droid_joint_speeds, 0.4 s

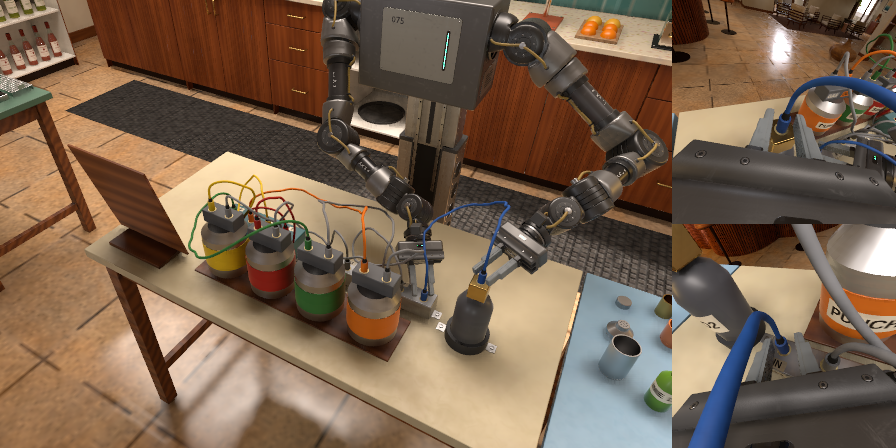R joints 41 -13 -88 59 15 -44 54, 555 235 67, 72 45 -53, 53 -85 0, 29. L joints 8 59 -20 107 -21 -8 58, 579 365 212, 81 -46 -36, -49 -87 0, 28. Torso joints 841. Base. Camera 1361 452 935, -67 -38 -63, -50 87 0

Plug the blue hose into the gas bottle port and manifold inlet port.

[-0.01, 0.18, -0.15, 0.45, 0.17, -0.27, -0.03, 0.74, -0.13, 0.11, 0.08, 0.11, 0.05, 0.01, 0.07, 0.74, -0.001, 0.000, 0.000, 0.000]
